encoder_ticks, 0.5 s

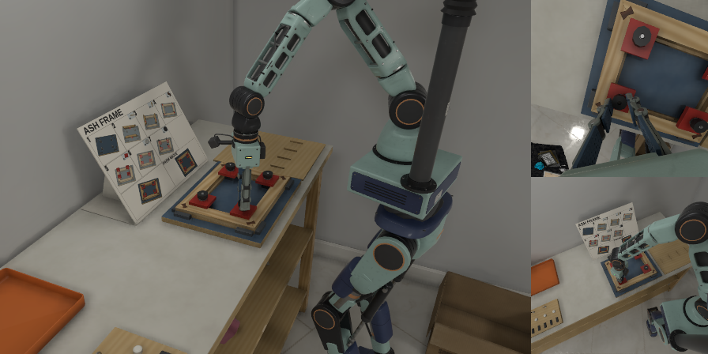R joints -26 34 31 113 -26 39 -156, 310 355 74, 0 2 -100, 76 -65 -1, 30. Torso joints 402. Base. Camera -371 1191 772, 51 -70 -50, -79 -61 4
1751,2435,2402,3333,1749,2492,275,30,402,0,0,2048

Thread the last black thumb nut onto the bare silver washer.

1744,2438,2399,3332,1745,2496,283,21,402,0,0,2048
